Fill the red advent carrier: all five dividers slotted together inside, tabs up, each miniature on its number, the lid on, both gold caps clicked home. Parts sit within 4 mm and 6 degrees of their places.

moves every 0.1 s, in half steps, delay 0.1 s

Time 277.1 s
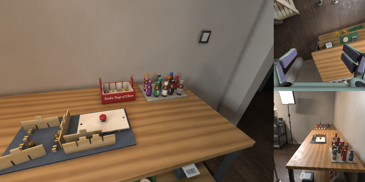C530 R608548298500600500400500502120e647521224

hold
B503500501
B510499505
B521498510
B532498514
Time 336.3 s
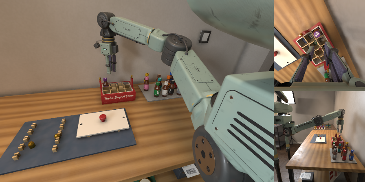C530 R467562420499600501528499596030e540524371

R603502495
R605512494498496499500
R604516496
R603518495498496499500e593518484
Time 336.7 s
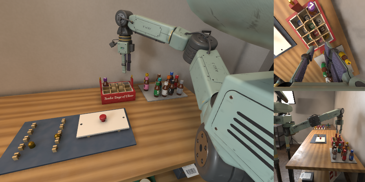C530 R489561419500600501525499597030e562523370

R603518495
R603518495500498500500
R603516495500496500500
R603516495
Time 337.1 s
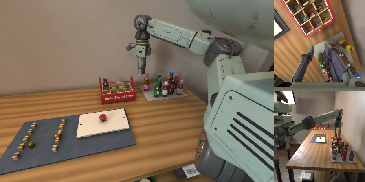C530 R510565418500600501523499597030e581526365

R603518495498498499500
R601518494498498499500
R598516494498496499500
R583514496
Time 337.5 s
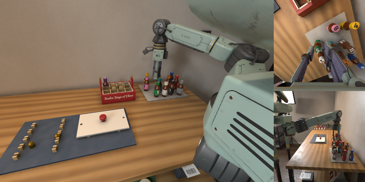C530 R532569417500600501521499598030e598529357

R563510497498498499500
R534506499
hold
hold
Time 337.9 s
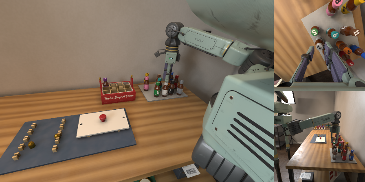C530 R546571416500600500519500598030e606531352

R500500500500500500500
R500502500
R500514500
R498526499
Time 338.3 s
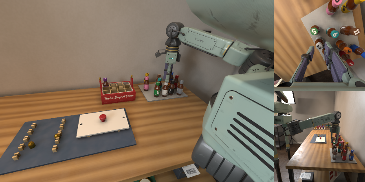C530 R546571416500600500519500598030e606531352

R500532500
R498528499
R498518499
hold
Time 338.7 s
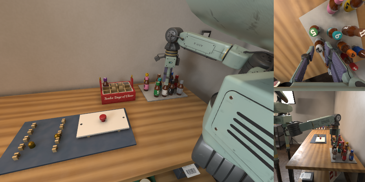C530 R546577416500600500519500598030e607534352

hold
hold
R500500500500500500484
hold
hold
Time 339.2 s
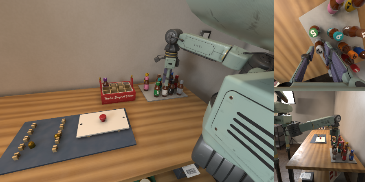C530 R546578416500600500519500598028e607535352

hold
hold
hold
R500478500
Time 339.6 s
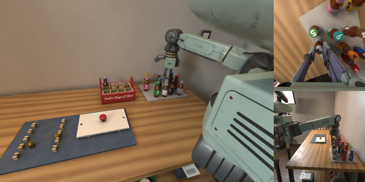C530 R546578416500600500519500598020e607535352

R500442500500500500490
R500408500
R500392500
R487394498
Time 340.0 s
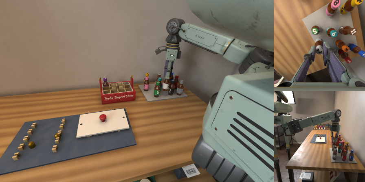C530 R546564416500600500519500598020e605529351

R463408494
R435440489
R408480486
R392508485
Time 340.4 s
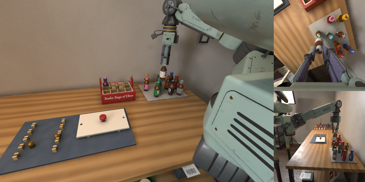C530 R537548414500600500519500598020e597519353

R384516482
R390516481
R387516481
R386518486
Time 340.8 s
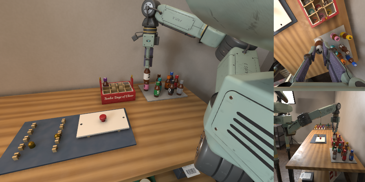C530 R513551410500600500519500598020e585518360

R387516489
R392516502
R394516525
R401516546
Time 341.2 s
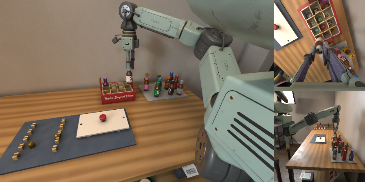C530 R489555410500600500519500598020e567518367

R404516556
R414514555
R429512548
R453508533
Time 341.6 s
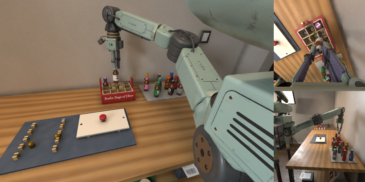C530 R469558420500600499519501598020e543521370

R482504516
R498500506
hold
hold
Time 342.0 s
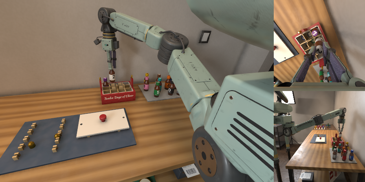C530 R465559424500600500519500598020e534523370

R500510500
R500520500
R499524502
R500524500
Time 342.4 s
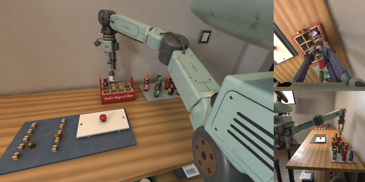C530 R465561424500600500519500598020e534523370

R500524500
R502526501
R500536500
R500544500
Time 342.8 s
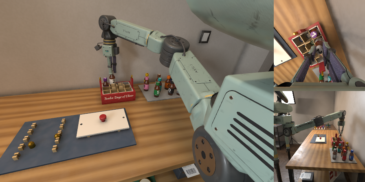C530 R465567424500600500519500598020e536526372

R500546500
R500540500
R500524500
hold
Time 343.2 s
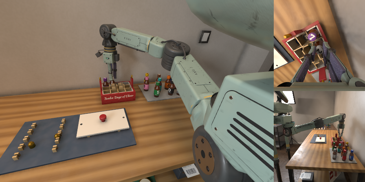C530 R465576424500600500519500598020e538530373

hold
hold
R498500499500500500510
hold
hold
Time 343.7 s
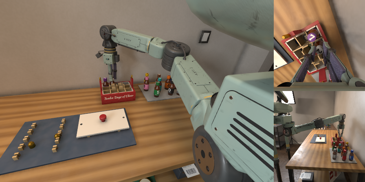C530 R465577424500600500519500598022e539531373

hold
hold
hold
R502482501
R503450499
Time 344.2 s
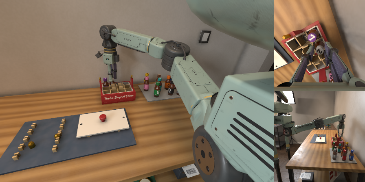C530 R465577424500600500519500598030e539531373

R523430506
R558432518
R590448527
R603466529
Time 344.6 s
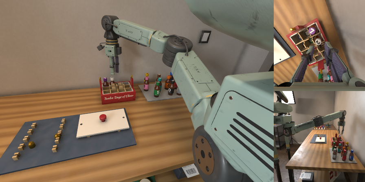C530 R470565425500600500519500598030e540525372

R608486530
R608506530
R608518532
R607524531
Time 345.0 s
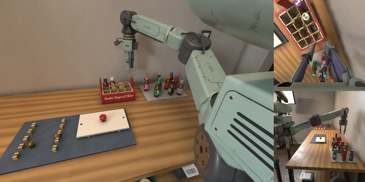C530 R493561432500600500519500598030e556523371

R605524530
R607524531
R610524531
R610524531
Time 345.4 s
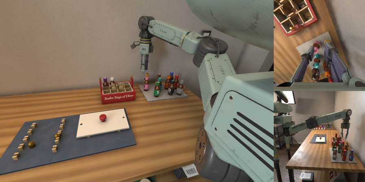C530 R516566438499600500519500598030e571526369

R602522528
R579516522
R555510515
R523504509
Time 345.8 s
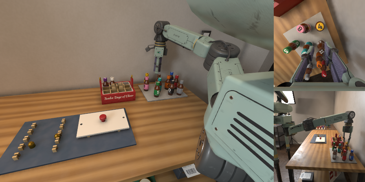C530 R537570444499600500519500598030e580529367

R503502502
hold
hold
hold
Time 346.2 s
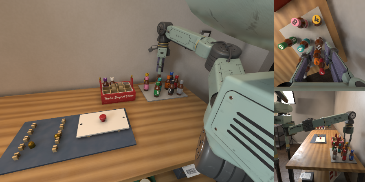C530 R540571445500600500519500598030e581529367

R501514498
R502526497
R502534497
R501528498
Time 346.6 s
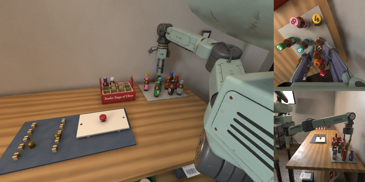C530 R540574445500600500519500598030e582531367

R500518500
R500506500502500501500
hold
hold
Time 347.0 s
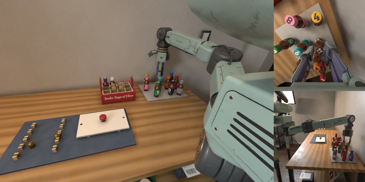C530 R540578445500600500519500598030e584532367

R500500500500500500484
hold
hold
hold
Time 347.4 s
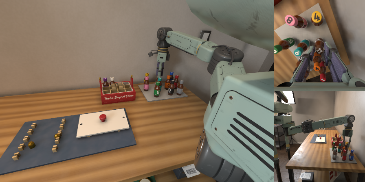C530 R540578444499600501519499598024e584532366

hold
hold
R500494500
R500464500500500500490
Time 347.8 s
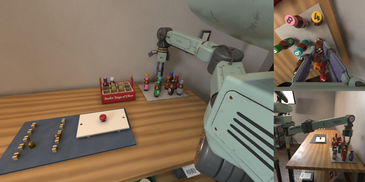C530 R540578444499600501519500598020e584532366

R497428501
R488406497
R474400492
R451410486
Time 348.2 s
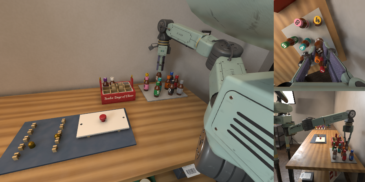C530 R539565444499600501519500598020e580527366

R430422482
R416440477
R409454474
R401476471
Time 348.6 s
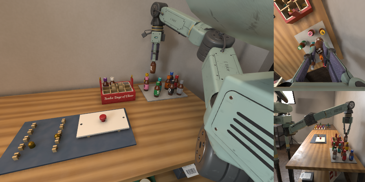C530 R526549441499600501519500598020e569518367

R400496473
R395508473
R398508472500500500500
R397508471
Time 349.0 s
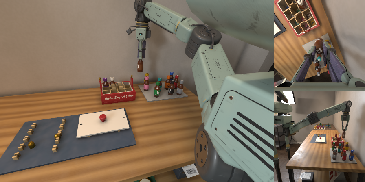C530 R505546435500600501519500598020e557517368

R397510471
R403520473
R410534475
R445548485
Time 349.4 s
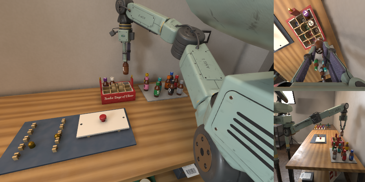C530 R483549429500600501519499598020e544518369

R477552494
R496536499
R500512500
hold
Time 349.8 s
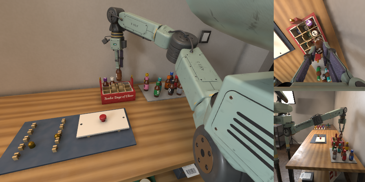C530 R475558427500600501519499598020e542522371

hold
R503510499
R501520498
R501524498
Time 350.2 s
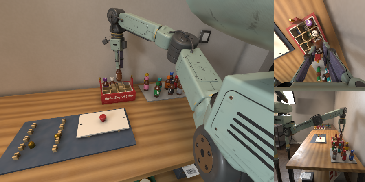C530 R475559426499600501519499598020e543522371

R500522500
R500524500
R500528500
R500536500
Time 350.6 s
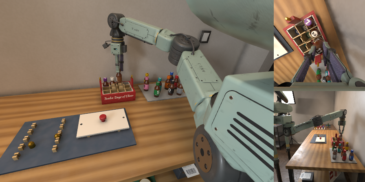C530 R475564426500600501519499598020e545525372

R500542500
R500544500
R500542500
R500526500
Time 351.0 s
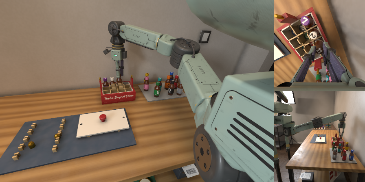C530 R475573426500600501519499598020e547529373

hold
hold
hold
R500500500500500500510
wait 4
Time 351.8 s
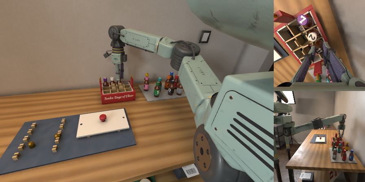C530 R475577426500600501519499598020e548530374

hold
hold
hold
R500486500500498500500
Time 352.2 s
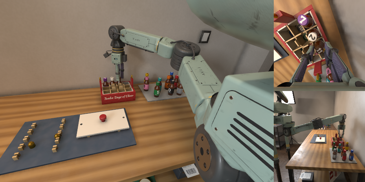C530 R475577426500600501519499598030e548530374

R500464500500494500500
R504452501500486500500
R512458503500474500500
R520474509500466500500
